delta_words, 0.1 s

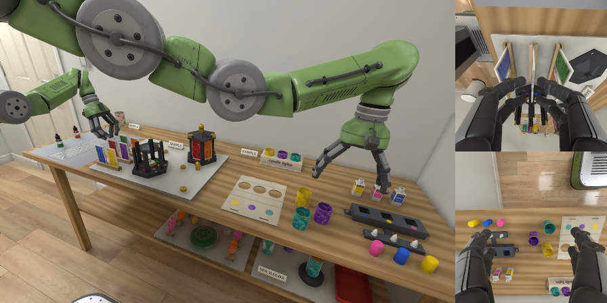R 310 267 425, 0 100 0, -93 0 37, 126, tips 18 -74 147, 18 74 147, -18 74 147, -18 -74 147. L -510 361 851, 39 90 -16, 37 0 93, 17, tips 18 17 147, 18 -17 147, -18 -17 147, -18 17 147. Base. Camera 499, 2 44 90, 100 -4 0

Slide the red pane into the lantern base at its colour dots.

R right 0 tipaway 0 L right 2 down 15 away 4 tipaway 0 close 10t500495500i500505500m500505500r500495500 B500500500
